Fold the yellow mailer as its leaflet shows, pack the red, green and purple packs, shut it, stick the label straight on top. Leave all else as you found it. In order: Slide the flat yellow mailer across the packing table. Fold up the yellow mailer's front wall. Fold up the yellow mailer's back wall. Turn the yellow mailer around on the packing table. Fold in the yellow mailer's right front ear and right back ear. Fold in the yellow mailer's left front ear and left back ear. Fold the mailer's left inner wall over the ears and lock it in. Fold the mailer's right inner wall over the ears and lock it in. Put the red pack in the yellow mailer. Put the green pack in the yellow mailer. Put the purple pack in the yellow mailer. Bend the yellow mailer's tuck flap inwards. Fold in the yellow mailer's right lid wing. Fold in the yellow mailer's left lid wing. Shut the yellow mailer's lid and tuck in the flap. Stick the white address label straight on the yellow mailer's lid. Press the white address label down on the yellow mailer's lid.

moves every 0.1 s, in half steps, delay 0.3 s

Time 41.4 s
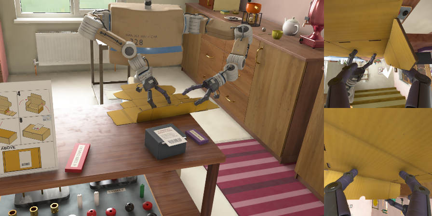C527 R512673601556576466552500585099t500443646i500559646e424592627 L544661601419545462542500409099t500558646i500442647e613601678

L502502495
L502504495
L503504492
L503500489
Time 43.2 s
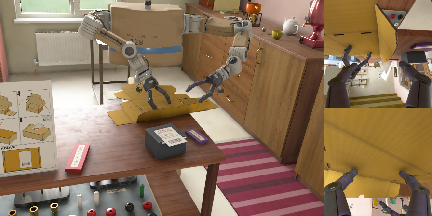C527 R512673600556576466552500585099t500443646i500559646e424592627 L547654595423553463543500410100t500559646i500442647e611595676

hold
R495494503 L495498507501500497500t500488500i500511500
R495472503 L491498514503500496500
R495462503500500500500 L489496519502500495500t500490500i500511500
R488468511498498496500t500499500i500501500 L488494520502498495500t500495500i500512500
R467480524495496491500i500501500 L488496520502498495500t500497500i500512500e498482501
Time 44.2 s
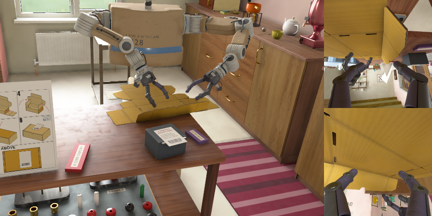C527 R507666603558574466551500586099t500442646i500558647e419588627 L545654599426557464544500410066t500545646i500462647e612592678

R389498568487480466500 L493498513501500497500t500488500i500513500
R390498561486480464500 L492498511502500495500t500488500i500511500
R390498552485480463500 L492498511t500487500i500506500
R398500539486482460500 L494498510t500493499i500502499
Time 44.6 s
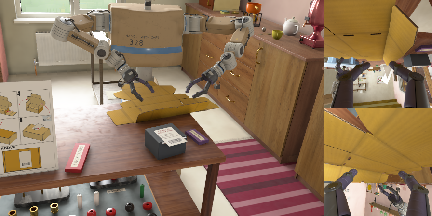C527 R492665613571562467542500591100t500442646i500558647e391596631 L544654601427558464545500411045t500535646i500474647e612590678

R408504527489482461500e423538600 L496500509502500499500t500494498i500511497
R407512516491480460500e452532577 L497500508t500495500i500502500
R403520505491478457500 L496500506501500497500t500493498i500509497
R409532497492478454500 L498500505t500498501i500496501
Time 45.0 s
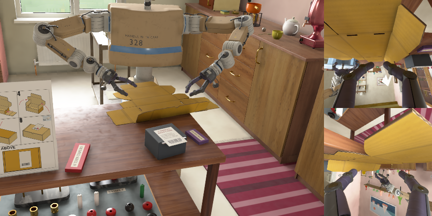C527 R471665624588539473530499595100t500442646i500558647e361609653 L542654603429560464545500411020t500521646i500483647e612589679

R419544495494476454500 Li500496501
R450554499493480456500 L500502504
R481558503493484456500
R506558512494492462500 L502508504
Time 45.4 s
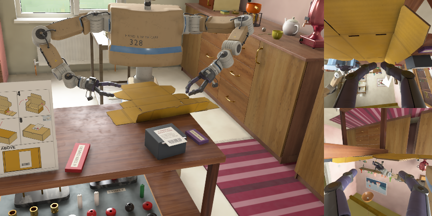C527 R450669626599507486515498599100t500442646i500558647e354616664 L542655604430562465545500411009t500515645i500489645e612589679

R529546521499498476500 L501518502
R558528524500502487500 L499532503
R592512531 L501540502e498536492
R619506538 L501546502
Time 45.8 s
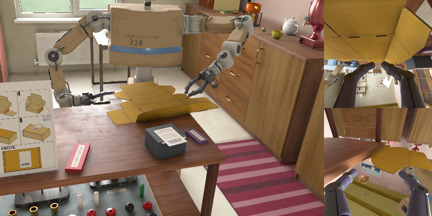C527 R446679626598479495505501600100t500442646i500558647e368642664 L542656604430562465545500411014t500516646i500485646e612589679

R628500544 L501542502500498500500
R627500545 L499536503
R613500541e557514471 L499528503
R604498536e559516474 L501522502
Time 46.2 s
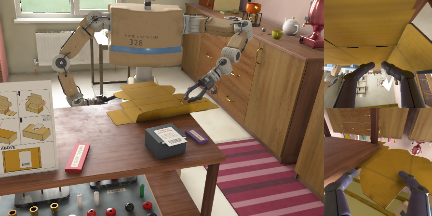C527 R462682631597475495506500600100t500442646i500558647e376650663 L542664604429562465545500411014t500516646i500485646e612595677

R599494535e560516481 L500518500
R593494533 L500514500
R592492534 L498510501
R577492528 L498508501
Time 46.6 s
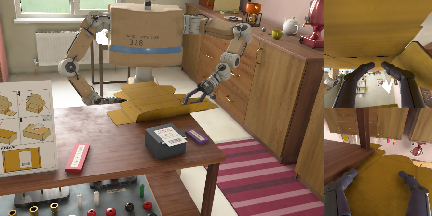C527 R489682640597475495506500600100t500442646i500558647e388653657 L542671604430561464545500411014t500516646i500485646e612599676

R542494517
hold
L499506503
hold
